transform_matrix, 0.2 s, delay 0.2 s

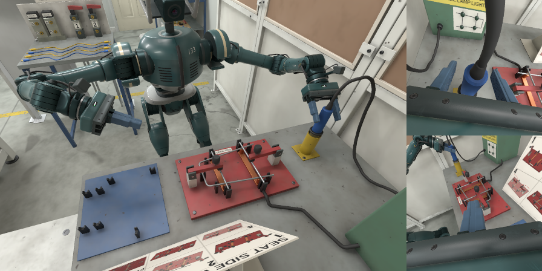R 488 -234 268, 34 85 -41, 93 -37 0, 0. L 606 367 187, 82 -22 -53, -26 -96 0, 65. Base. Camera 940 -232 635, -65 28 -70, 39 92 0
right matrix: 0.148 0.929 0.338 0.488 0.381 -0.369 0.848 -0.234 0.913 0.003 -0.409 0.268; gripper: 0.000
left matrix: 0.513 -0.265 0.816 0.606 -0.142 -0.964 -0.223 0.367 0.846 -0.002 -0.533 0.187; gripper: 0.065
base: 0.000 0.000 0.000

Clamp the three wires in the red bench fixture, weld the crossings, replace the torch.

left matrix: 0.513 -0.265 0.817 0.606 -0.142 -0.964 -0.223 0.367 0.847 -0.002 -0.532 0.187; gripper: 0.025
